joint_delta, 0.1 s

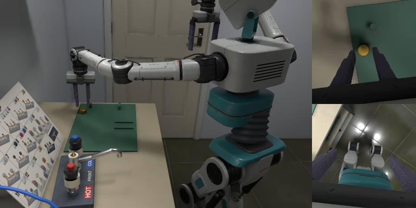R joints 133 6 -86 90 -47 98 -92, 302 40 361, 0 0 -100, 0 -100 0, 128. L joints 75 57 -68 45 77 -91 -37, 519 579 61, 0 0 -100, -39 -92 0, 42. Torso joints 331. Base. Camera -692 910 685, 76 -48 -45, -51 -86 6

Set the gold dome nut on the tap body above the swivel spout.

R500500500500500500500500 L496498501493500505496500
